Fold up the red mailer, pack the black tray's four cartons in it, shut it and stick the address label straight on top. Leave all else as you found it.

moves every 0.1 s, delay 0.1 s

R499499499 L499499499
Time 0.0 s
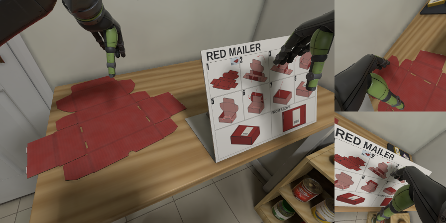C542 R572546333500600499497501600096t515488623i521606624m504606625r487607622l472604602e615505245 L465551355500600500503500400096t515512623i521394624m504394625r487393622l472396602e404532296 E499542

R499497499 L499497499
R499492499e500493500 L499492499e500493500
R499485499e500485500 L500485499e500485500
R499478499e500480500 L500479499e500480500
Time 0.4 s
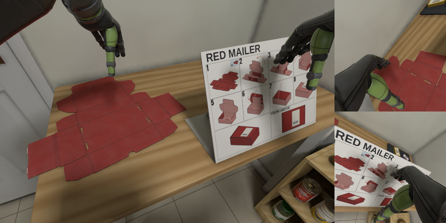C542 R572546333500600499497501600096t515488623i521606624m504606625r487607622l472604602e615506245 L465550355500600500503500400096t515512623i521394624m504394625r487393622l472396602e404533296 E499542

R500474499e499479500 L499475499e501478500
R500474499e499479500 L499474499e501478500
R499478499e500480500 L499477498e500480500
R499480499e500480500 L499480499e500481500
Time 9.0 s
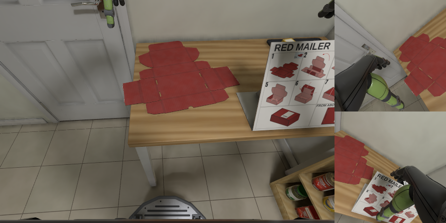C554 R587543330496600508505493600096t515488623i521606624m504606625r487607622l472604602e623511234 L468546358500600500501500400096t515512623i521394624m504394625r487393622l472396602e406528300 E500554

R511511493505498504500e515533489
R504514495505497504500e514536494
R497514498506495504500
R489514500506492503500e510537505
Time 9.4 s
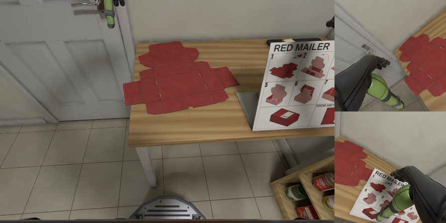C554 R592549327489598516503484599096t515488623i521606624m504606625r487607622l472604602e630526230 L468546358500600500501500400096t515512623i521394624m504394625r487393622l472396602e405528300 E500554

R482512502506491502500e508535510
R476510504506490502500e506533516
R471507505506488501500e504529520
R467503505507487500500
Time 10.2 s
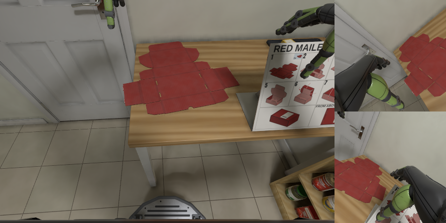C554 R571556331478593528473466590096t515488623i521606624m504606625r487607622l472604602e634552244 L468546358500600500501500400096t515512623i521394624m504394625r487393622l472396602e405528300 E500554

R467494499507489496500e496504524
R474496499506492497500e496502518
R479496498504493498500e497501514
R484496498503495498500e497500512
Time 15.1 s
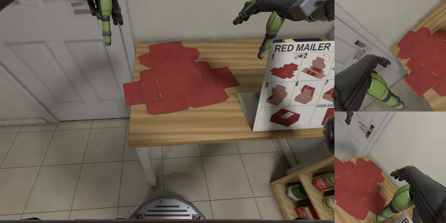C554 R555561354490596527462471588096t515488623i521606624m504606625r487607622l472604602e603582290 L460564364500600496496496400096t515512623i523394624m506394625r490460566l479461560e401536299 E500554

R502527543493512494500 L487538510499503500500
R501531542493512494500 L488539510499503500500
R501534540494511494500 L489540510498503500500
R500536537494511494500 L490540509498503500500
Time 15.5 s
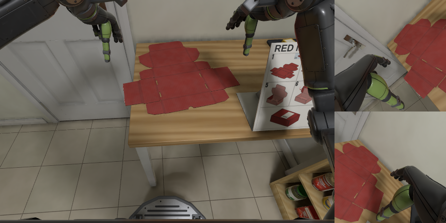C554 R556574373503599517476484596096t515488623i521606624m504606625r487607622l472604602e596580297 L455581369499600494491494401096t515512623i523394624m506394625r490460566l479461560e397546298 E500554

R500539534494512495500 L491540507499503500500
R499541532494512495500 L492540506499502500500e498517498
R499543530493512494500 L493541505498502500500e500516499
R498545528493511494500 L495541504498503500500e502515501
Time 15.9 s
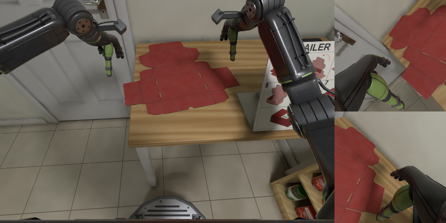C554 R556592387513599505493496600096t515488623i521606624m504606625r487607622l472604602e587581302 L451600373499600491487491401096t515512623i523394624m506394625r490460566l479461560e396554297 E500554

R498547525494511494500 L496542503499503500500
R498547523494511494500 L497541502499503500500
R498544519495510495500 L498536501
R499543515496508496500 L499532500500501500500
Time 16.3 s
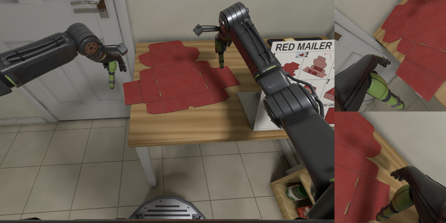C554 R556611398521597491509507599096t515488623i521606624m504606625r487607622l472604602e573578308 L449618374498599488483488402096t515512623i523394624m506394625r490460566l479461560e396561297 E500554

R500537510498505498500 L501525499
R500530504 L501518499
R501523501 L501513499500500500500
R501516499 L501511499
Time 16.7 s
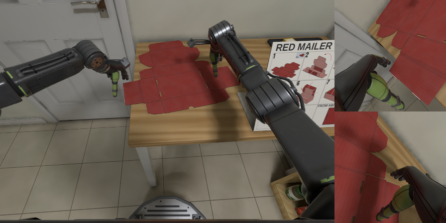C555 R556626402523596487516510598096t515488623i521606624m504606625r487607622l472604602e562576310 L449628374498599488482488402096t515512623i523394624m506394625r490460566l479461560e398566296 E500554

R500508498 L501506499
hold
hold
hold
hold
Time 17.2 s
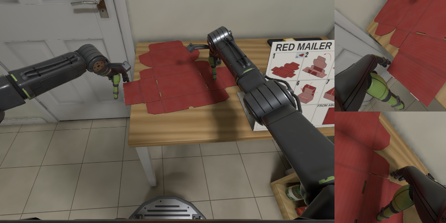C554 R556630402523596487516509598096t515488623i521606624m504606625r487607622l472604602e561578310 L449631374498599488482488402096t515512623i523394624m506394625r490460566l479461560e398568296 E500554

R501500498
R502500498 L501497499
hold
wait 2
R498500493 L501499495
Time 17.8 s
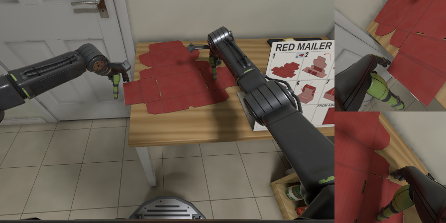C554 R557630402523597488516509598096t515488623i521606624m504606625r487607622l472604602e562578310 L449631374498599488482488402096t515512623i523394624m506394625r490460566l479461560e398568297 E500554

R493500487 L500500492t500499500i500501500m500501500
R487500485 L492500494500501500500
R482500485499501500500 L483499497500503500500i500502501
R480500484499502500500 L479499499500504500500t500498501m500502500e491495493
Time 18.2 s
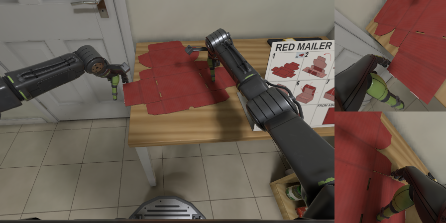C554 R553630398523597488516509598096t515488623i521607624m504607625r487607622l472604602e564582308 L448631372498599488481488403096t515511623i523395624m506394625r490460566l479461560e396568295 E500554

R481501482499502500500 L479500498500505500500t500496501i500504501m500505500
R485501478499502500500i501498501 L482499497500506500500t500492502i500505501m500502500r500500499l500500499
R489501473 L484499494500508500500t500494501m500504500l501500500
R491501467m501498501e515517487 L485498492501511500500t500493501i500502500m500504500l500500499
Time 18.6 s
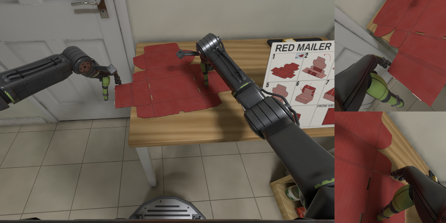C554 R546630391523596487519509598096t515488623i521607624m504607625r487607622l472604602e565588305 L439632371497599488474488404092t515507624i523400626m506398625r490460566l479461560e392567291 E500554

R493501462i501498501e518517485 L487499490501513500500t500483502i500508502m500510501r500500498l500500498
R496501459499499500500 L489499488500514500500t500498499i501503499m500505500r500500501l500500501
R499502458498497500500i501498501 L491499485500515500500i501501499m500505500r500500501l500500501
R503502457498495500500m500498500 L495499482500517500500t500504498i500499498m500503499
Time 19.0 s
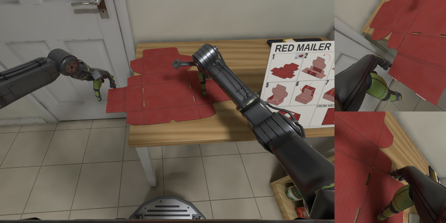C554 R542631376523597488518508598096t515488623i521606624m504607625r487607622l472604602e573597298 L432632368495599489456488411073t515494626i523406627m506406626r490460565l479461559e387567287 E500554

R506502455498493500500 L499499480500518501500t500498500i500504500m500505500
R509502455498491500500m500497500 L502499479500518501500t500495500i500506500m500504500
R511502457498491500500i500497501 L503499479500518500500t500495500i500506500m501505500
R510502461498492500500 L503500480500516500500t500496500i500505500
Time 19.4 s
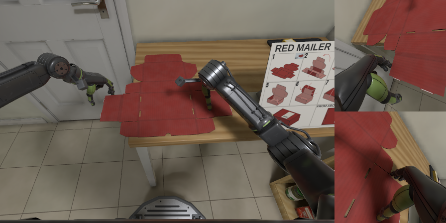C554 R544631358524597491508508599096t515488623i522607624m504606625r487607622l472604602e584604288 L431632360492599491435488425071t515496625i524409625m506411625r490460566l478461560e383567282 E500554

R508502466498494500500e522502482 L504500482500514500500t500495500m500503500
R506502473498496500500 L503499486500510500500t501483499i500509500m500508499r500499498l501500498
R505502479497497500500m500499500 L503499489500507500500t502471496i499515500m499514498r500500497l501500497
R503502487i500496502 Lt500503500i500501500m500499500r500500501l500500501
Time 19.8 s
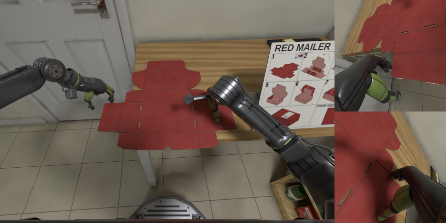C554 R547631344525597493499507600096t515488623i521607624m504605625r487607622l472604602e594606280 L432632352490599493420488441056t515487624i524415625m506417625r490460566l479461559e381567279 E500554

Ri500495502m500499501 L501499497t499514501m500494501r500500502l500500502
Rm500499501
hold
B499500500
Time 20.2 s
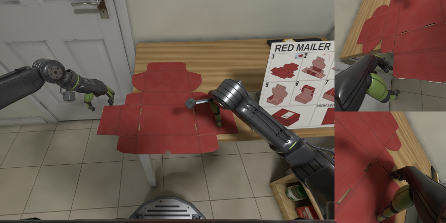C554 R548630341525597493497508600096t515488623i521606624m504606625r487607622l472604602e595606278 L432632351490599494419488443057t515489625i524417625m506416625r490460566l479461560e381567278 E500554

B490500500
Ri500495502 B476500500
Rm501498501 L500497496500500500500 B465500500
Rm502496501 B463500500
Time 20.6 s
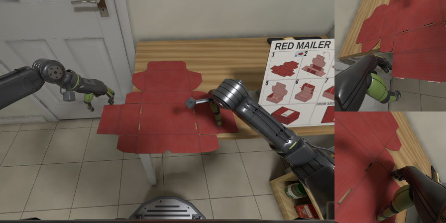C555 R548630341525597493497508600096t515488623i520607624m503609625r487607622l472604602e595605276 L432633350490599493419488443059t515491624i524416625m506416625r490460566l479461560e381567275 E500554

Rm501496501 L501497498 B472500500
Rm500499500
Ri501500500
Ri501502500m500501500
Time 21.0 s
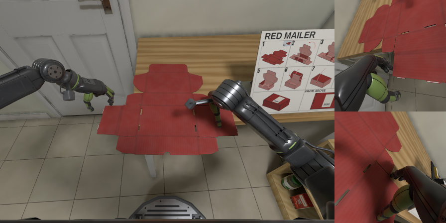C554 R548630343525596493497508600096t515488623i521602626m504605626r487607622l472604602e595606282 L432631353490599494419488443059t515491624i524416625m506416625r490460566l479461560e381567282 E500554

Ri502505499
Ri503507498
Ri504508498
Ri504506498m500500499
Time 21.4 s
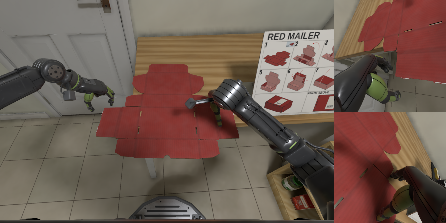C554 R548630341525597493497508600096t515488623i519602625m504606626r487607622l472604602e595606278 L432633351490599493419488443059t515491624i524416625m506416625r490460566l479461560e381567279 E500554

hold
Ri503504499m499499500
hold
R501497500500500500500i503504498 L501498502
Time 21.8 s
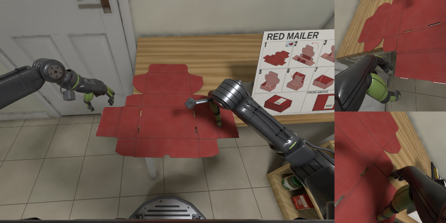C554 R548630342525596493497508600096t515488623i521605624m504606625r487607622l472604602e595606278 L432632351490599493419488443059t515491624i524416625m506416625r490460566l479461560e381567279 E500554

R502487501500499500500 L500494512501501499500
R502478502500496500500t500501500i501500500m500499500r500499500l500499500 L499491519501503497500
R500484500499490501500i498497501 L501492515502505494500
R498494498499485502500t500503501i498495502m500498500r500498500l500499501 L502494507504507492500
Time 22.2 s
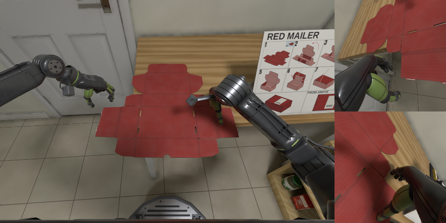C554 R548626342525597494495508600096t515488623i524609623m504606625r487606622l472604602e595604280 L432631356492599494417490445059t515491624i524416625m506416625r490460566l479461560e383568281 E500554

R495498496499483502500t500501500l500498502 L503496502505508491500
R492498496499482502500t500502500i499497501m500498500r500498500 L504497501504508491500t500499500
R490499496500482502500t500501500l500499500 L505498502504508491500
R489500496500482502500t500501501m500498501r500498500l500501500 L506498502504508490500
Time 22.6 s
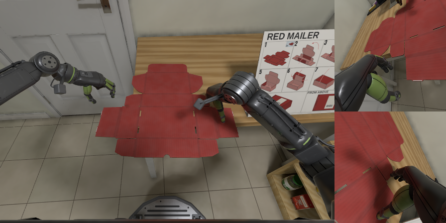C554 R545624341524597498470509595096t515491624i522603625m504604625r488604622l472601604e599602278 L433629358505600500411504454059t515490624i524416625m506416625r490460566l479461560e383571281 E500554

R487500495499482502500m500498500r500499500 L507498501504508490500
R485499495499482502500t500502501i500498501m500498500r500498500l500501500 L507498500504507491500t500498500i500501500m500501500
R484499495499482502500r500499500 L507499499504507491500t499500500
R483499494500482502500r500498500l500499501 L507500499504508491500t500501500
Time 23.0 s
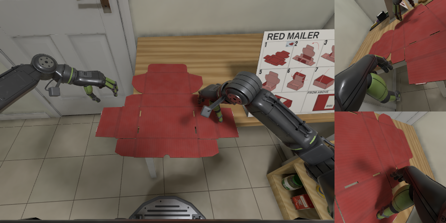C554 R539625340521598503445509583095t515492624i521602625m504602625r488602622l472602604e601601277 L437629360519598504408520466058t515489624i524416625m506416625r490460566l479461560e385575281 E500554

R483499494500482502500t500507501i500496500m500498500 L508499499504508491500t500501500
R483499495499482502500t500502500i500498500r500498500l500499500 L508499499504508491500
R482499495499483502500t500501500i500502500 L508500499503508490500
R482499495499483502500t500508501i500498501m500496500r500498500l500499501 L508501499503508490500
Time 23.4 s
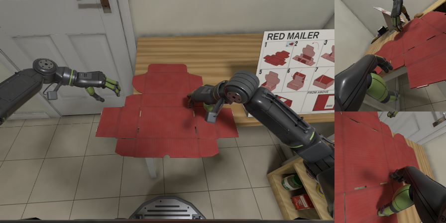C554 R531625338517598508424508564087t515497625i521598626m504600625r488600622l472599605e600600279 L440629360533594507409534478058t515490624i524417625m506417625r490460566l479461560e388580283 E500554

R482499495499482502500t500499500i500499500m501500500 L510502500502508490500
R483499495500482502500t500505500i500496500m500498500r500498500l500499501 L513503501501507490500
R484499495500482502500t500497499i500499499 L515505501501507490500
R485500496499482502500t500504500i500499500m500497500r500498500l500498501 L516505500501507490500
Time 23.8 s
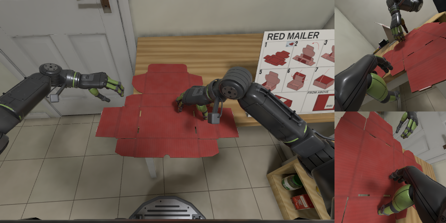C554 R523625336512599511409507541084t515499625i521597626m504598625r488598622l472598605e598600282 L445630360549587505413549490058t515490624i524417625m506417625r490460566l479461560e395585287 E500554

R486500497499482502500t500516501i500493501m500493500 L517503499501507491500
R488499497499483502500t500501500i500499500m500499500r500498500 L518502499501506492500
R490499498499483502500t500506500i500496500m500498500 L517501499e513501509
R491503499500485501500t500490498i500503499m500502500 L516500498500501499500
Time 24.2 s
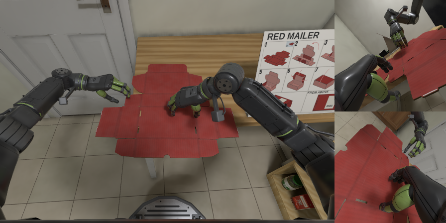C554 R516625335506599512401504515069t515509626i521592627m504593625r488596622l472597606e594599286 L453632360561579500421561499058t515490624i524417625m506417625r490460566l479461560e405588292 E500554

R493513504500491501500 L515499499
R494522508i500503499m500502500r500501500 L516499499
R497522506500500500500t500496500i500502500 L516499499
R501518502m500501500 L514499499
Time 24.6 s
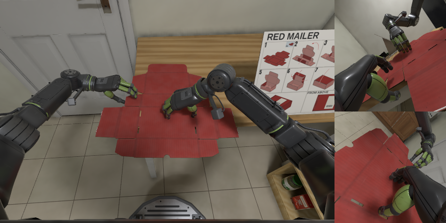C554 R513630337502599512400502500080t515500624i521594625m504595625r488595622l472597606e590600287 L460632360562579500421562500058t515490624i524417625m506417625r490460566l479461560e406589293 E500554

R502519500i499503500 L508500499
Ri499504500 Lt500499500
hold
Ri499505499
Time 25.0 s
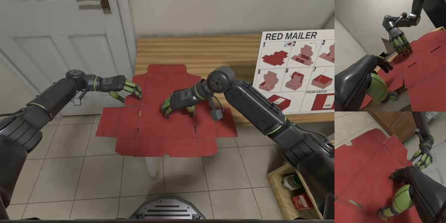C554 R512631339498599513400499500082t515497625i521593626m504596625r488596622l472597606e590601288 L463632360561579500421561500058t515490624i524417625m506417625r490460566l479461560e407590295 E500554

hold
Rt500501500i499506499
Rt500502500i499507499 L499501502
L499502504
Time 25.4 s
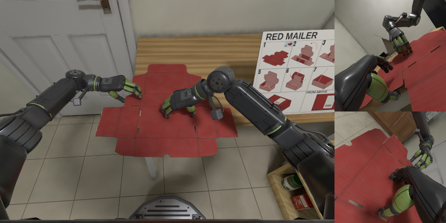C554 R512631338499599513400499499083t515497624i521593625m504596625r488596622l472597606e590601288 L463632360561579500421561500057t515490624i524417625m506417625r490460566l479461560e407590294 E500554

Ri498508499
hold
Ri498508499
hold
Rt500502500i499509499 L499499501
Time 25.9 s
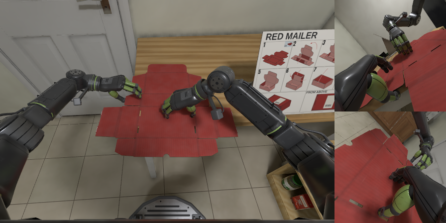C554 R512631338499599513400499499082t515497624i521594625m504596625r488596622l472597606e590601288 L463633361561579500421561500057t515489624i524417625m506417625r490460566l479461560e408590295 E500554

L499491500
Ri499510499 L501483499
Ri499507499 L506476499
Ri500502500 L513473500
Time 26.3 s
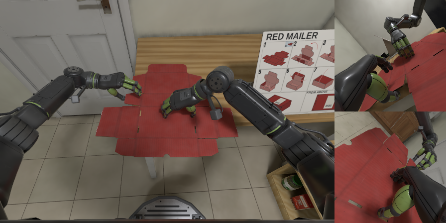C554 R512631338500599513400500500088t515496624i520602625m505595624r488596622l472597606e590601288 L464628360561579500421561500057t515490624i524417625m506417625r490460566l479461560e406589294 E500554

Rt499505501i500499500m499502502 L521472501e493490501
Ri501497500m499503502 L527474501
Ri501496500 L533484500
Rt499506501i501494500 L536495501
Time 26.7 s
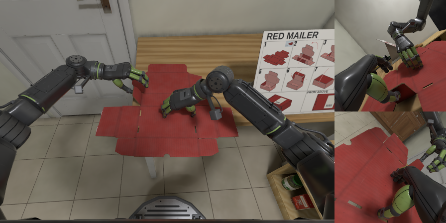C554 R512631338500599513400500500088t515495624i520603624m505594624r488596622l472597606e590601288 L474616360561579500421561500058t515491624i524417625m506417625r490460566l479461560e403585294 E500554

Ri501493501m499504502 L535507501t501498500
Rt499507502i501492502m498505503 L530515501t501497500
Rt499508502i501492502 L521519501500499500500
Ri501491502m498506503 L513518501
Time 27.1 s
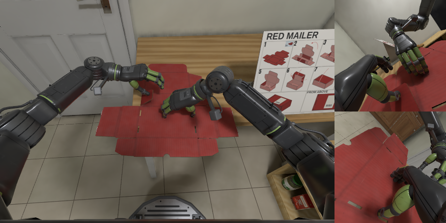C554 R511631338500599514400500500087t515495624i520601624m505594624r488596622l472597606e590601288 L488620360562579500421562500057t515490624i524417625m506417625r490460566l479461560e409588297 E500554

Rt500508501i501491502 L506511501
Rt500508501i501490502m498507502 L500501502498500500500t500499500e500496502
Rt500509501 L489487505494500501500
Ri501490502 L480478506490501504500t500498500i500501500m500501500
